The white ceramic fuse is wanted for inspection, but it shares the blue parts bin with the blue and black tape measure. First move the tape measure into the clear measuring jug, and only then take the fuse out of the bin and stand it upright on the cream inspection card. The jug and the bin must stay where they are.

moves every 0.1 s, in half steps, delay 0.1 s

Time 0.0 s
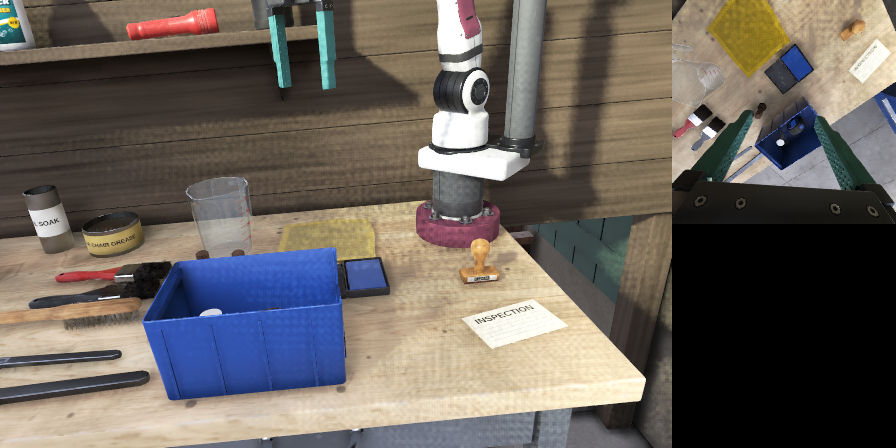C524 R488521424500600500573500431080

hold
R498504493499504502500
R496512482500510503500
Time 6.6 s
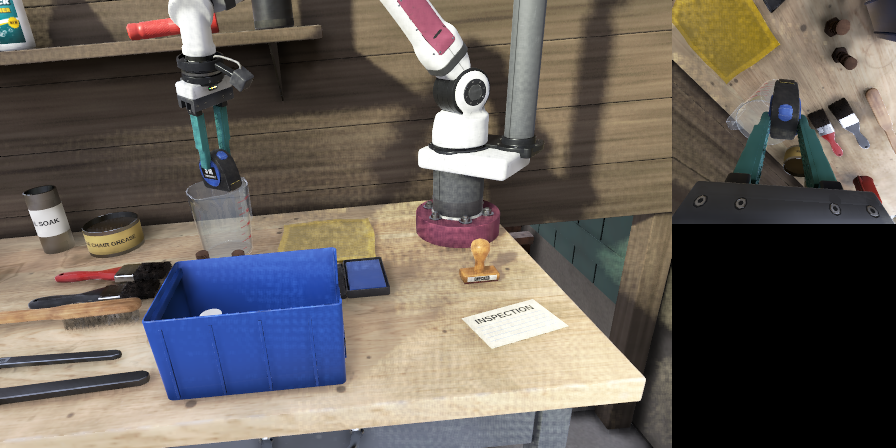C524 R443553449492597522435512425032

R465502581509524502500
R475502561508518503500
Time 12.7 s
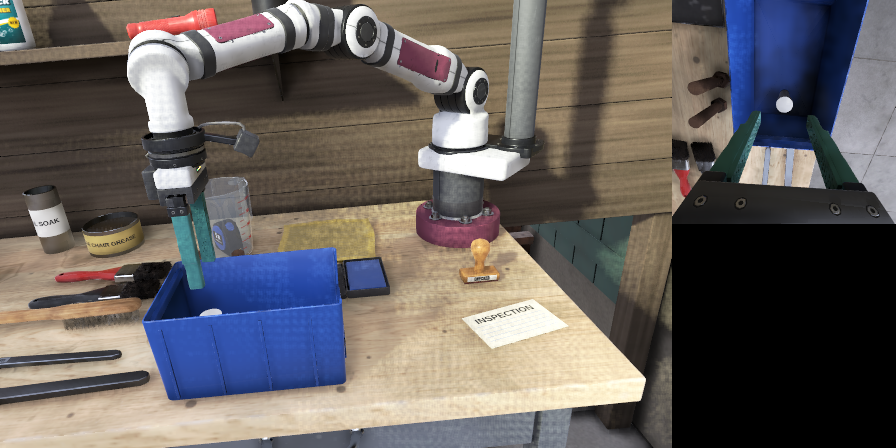C524 R451571382500600500503500400059

R498544499500500500497
R498566499
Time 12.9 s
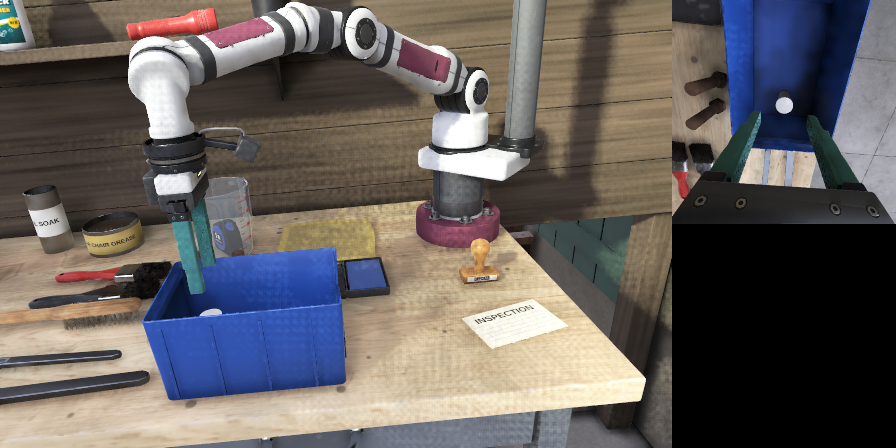C524 R451574381500600500503500400059

R497578500
R497580500
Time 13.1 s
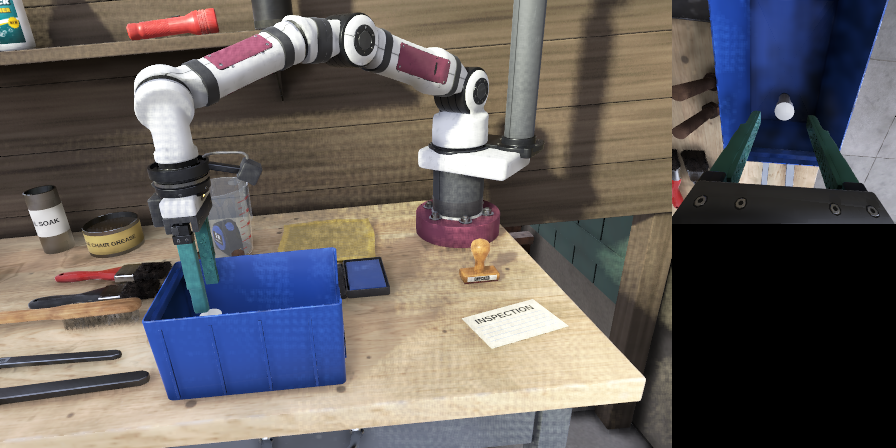C524 R451582381500600500503500400059

R497574500
R498556499
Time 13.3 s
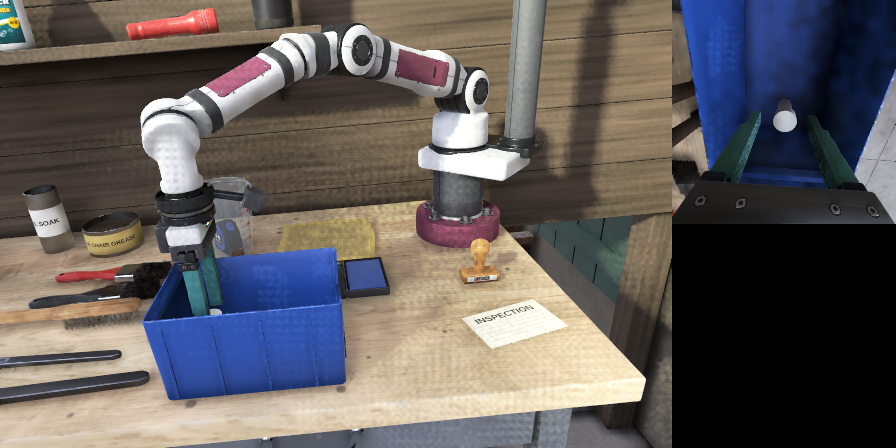C524 R450591382500600500503500400059

R498538499500500500496
R498520499
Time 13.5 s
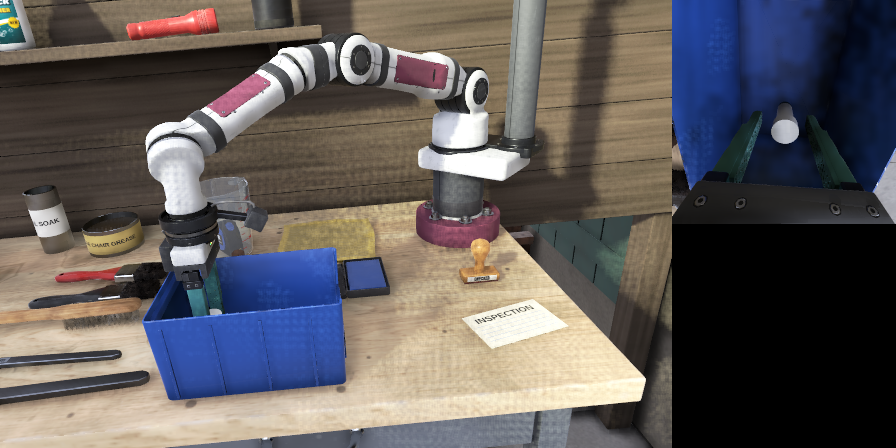C524 R450596382500600500503500400052

hold
hold
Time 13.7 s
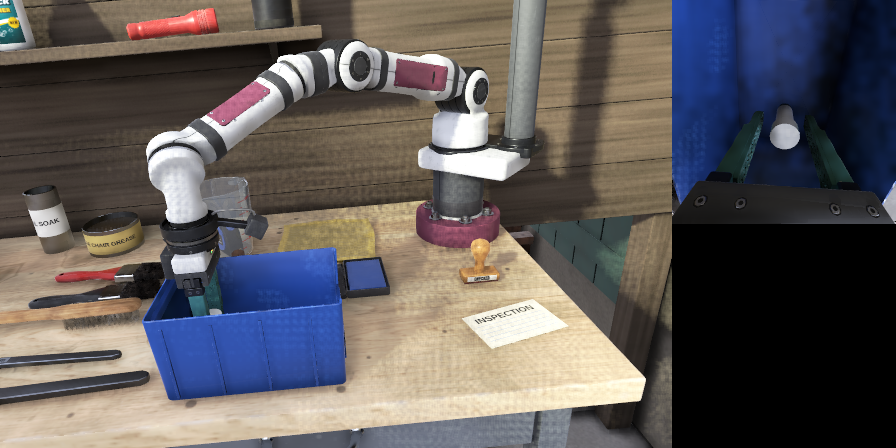C524 R450598381500600500503500400052

R500500500499500502460
R500500500499500502460
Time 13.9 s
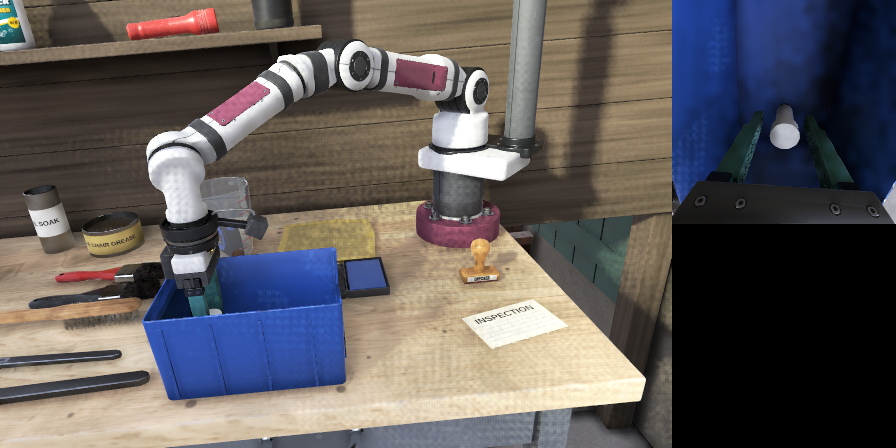C524 R450598381500600500503500400045

R500500500500500500462
hold
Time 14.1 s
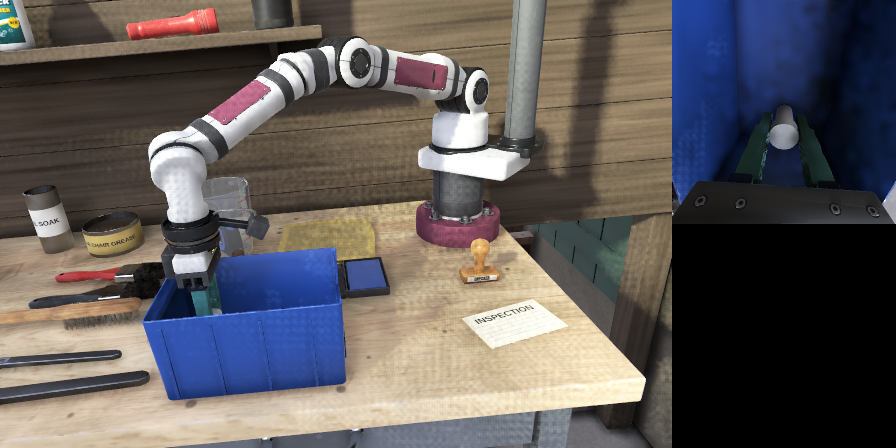C524 R450598381500600500503500400029

hold
hold
R500478500
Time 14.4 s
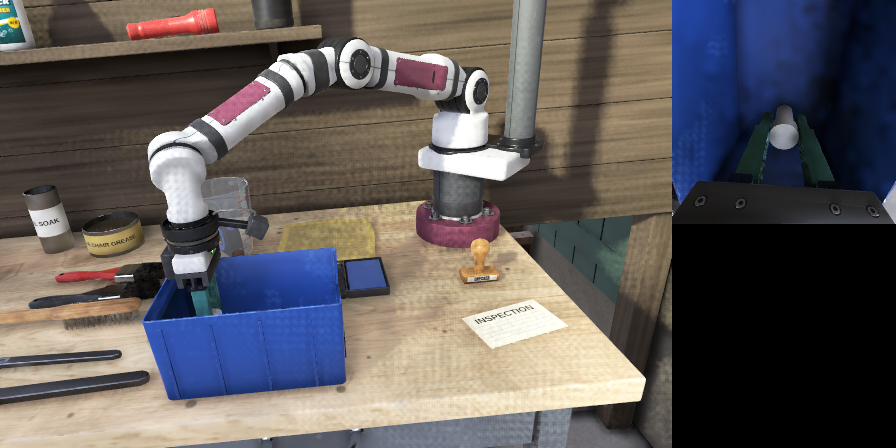C524 R450598381500600500503500400029

R500454500499500502500
R498426499498500503500
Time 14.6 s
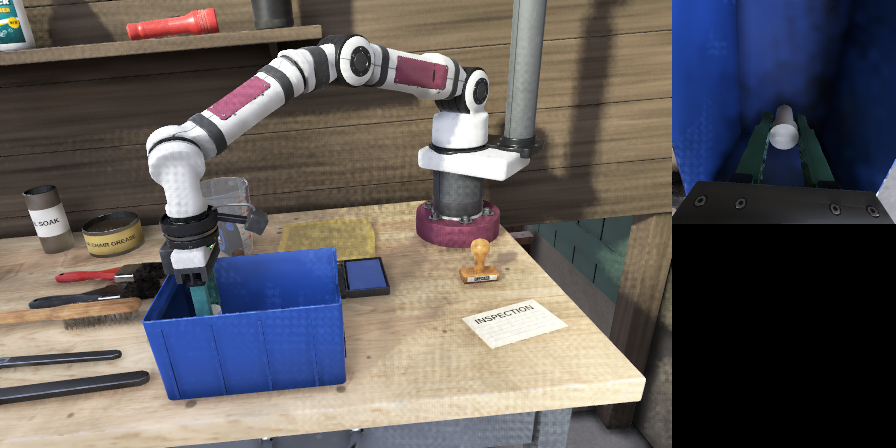C524 R450595381500600500503500400029

R498406499496500505500
R500394500496500505500
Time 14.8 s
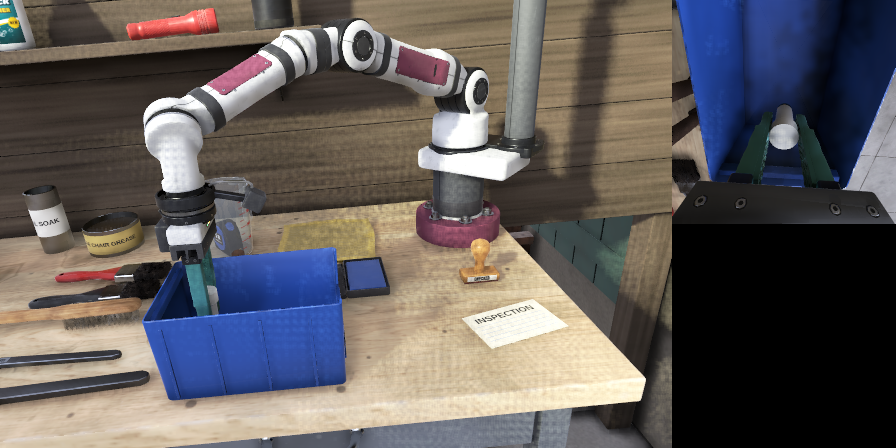C524 R450586381498600498503498400029

R503390500498500503500
R517394500498494503500
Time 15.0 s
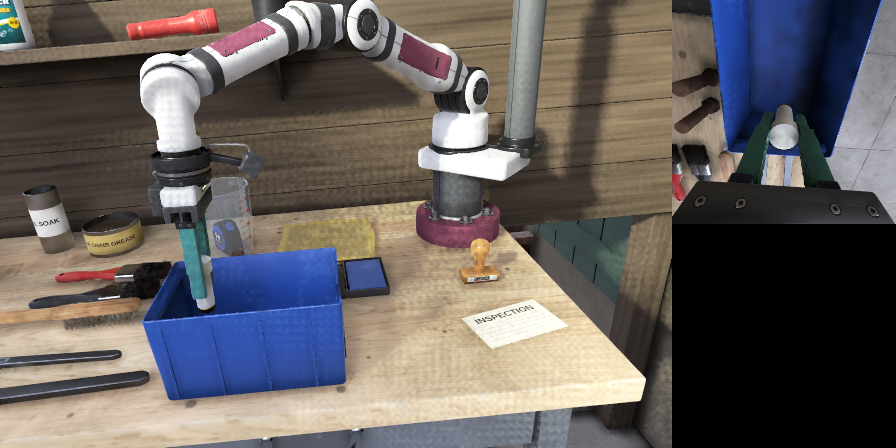C524 R450574381496600497503497400029

R538404503498488503500
R568432505499478502500
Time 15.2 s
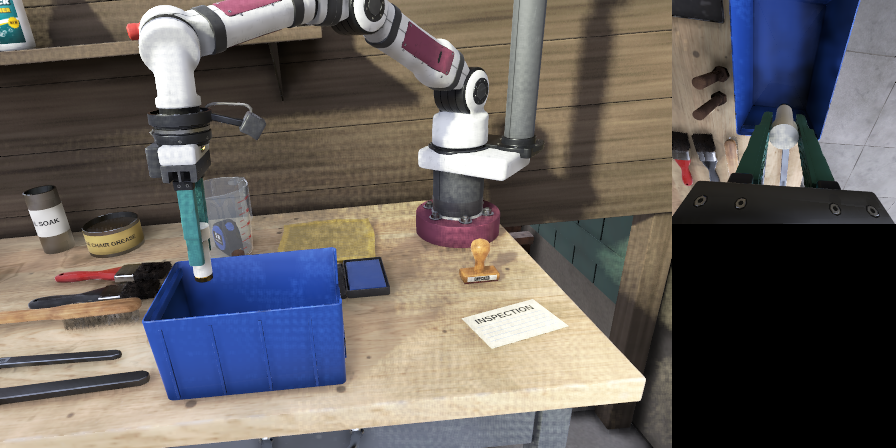C524 R452563381494600495506496400029

R597462507503470500500
R610486509504466498500
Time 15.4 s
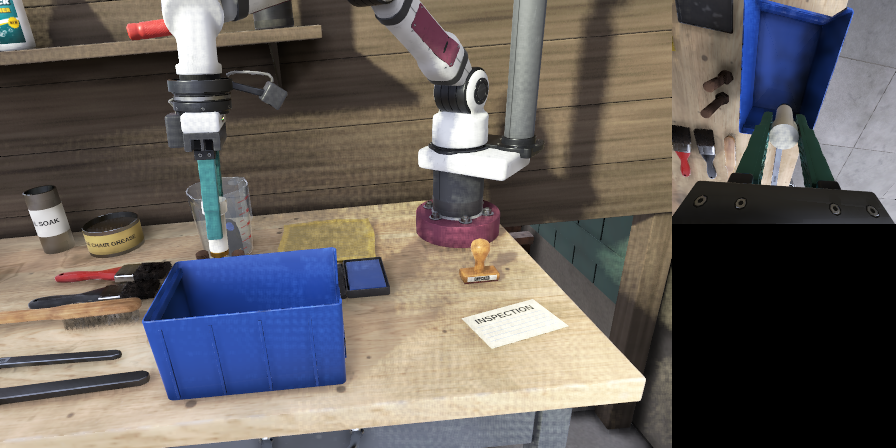C524 R460557382493600494515496401029

R613500511505464496500
R613506511505464496500
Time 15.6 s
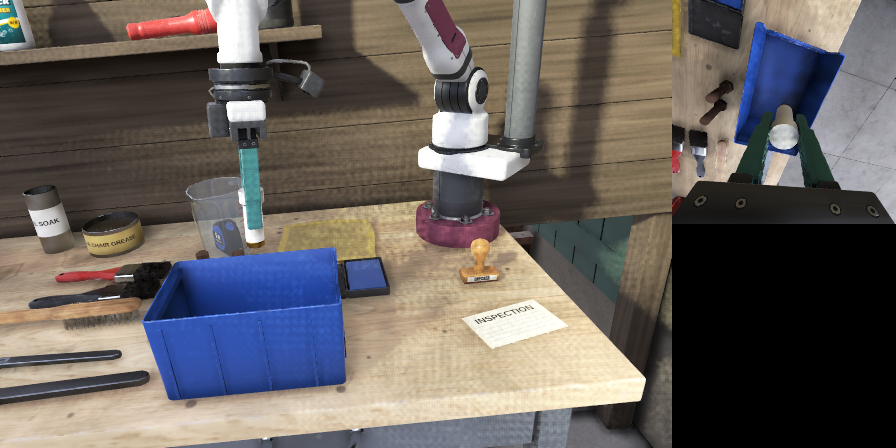C524 R472556383494600495528497404029

R615508510505464496500
R615508510504464498500
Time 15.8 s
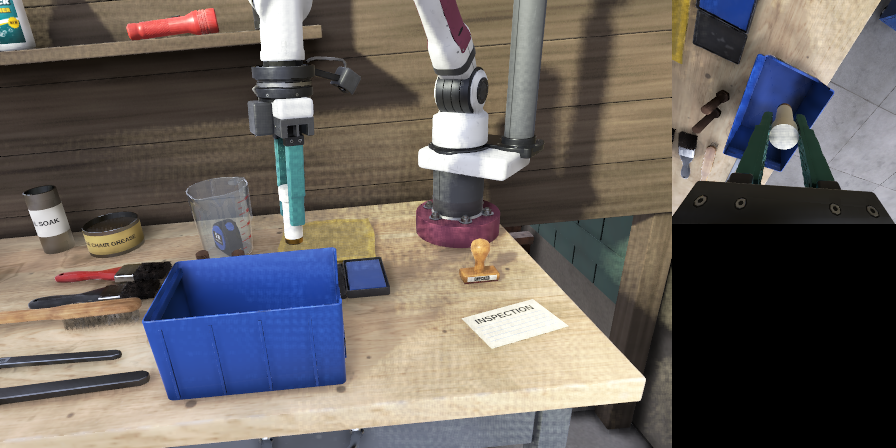C524 R484556384495600496541498409029

R615508510504464498500
R615510510505464496500
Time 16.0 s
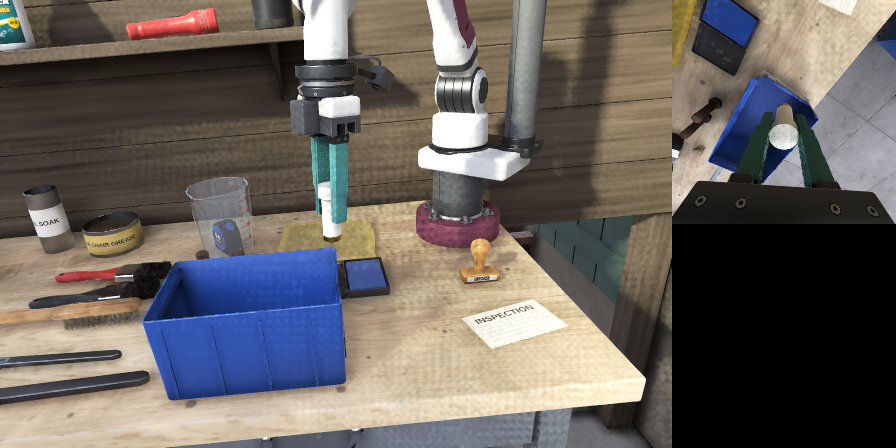C524 R497557385495600496552499415029

R613512508504464495500
R615512510504464495500
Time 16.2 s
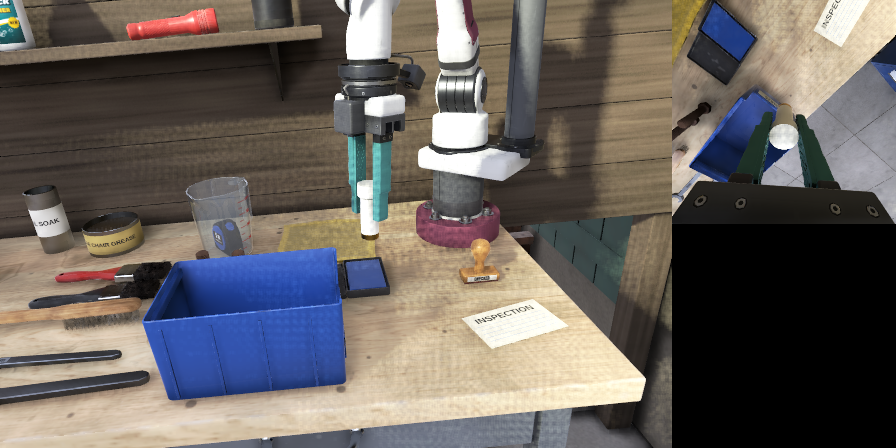C524 R509558386496600497563501422029

R615514510504464495500
R613516508504464495500
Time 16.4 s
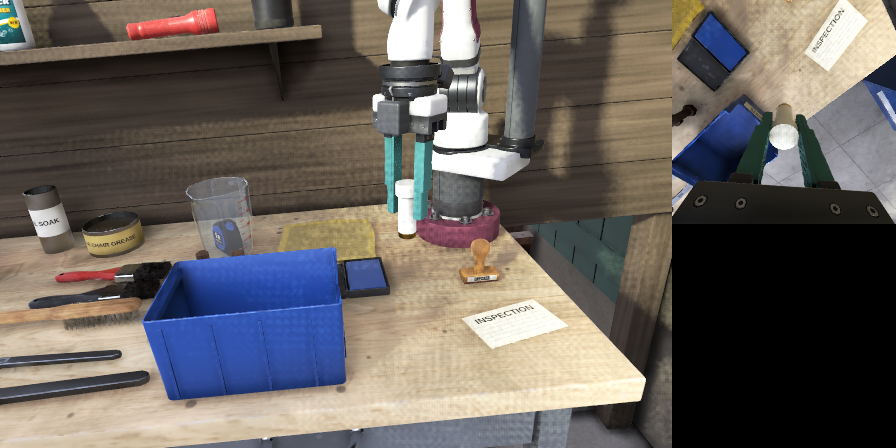C524 R521559387497600498573501432029

R613518508504464495500
R610526509502464497500
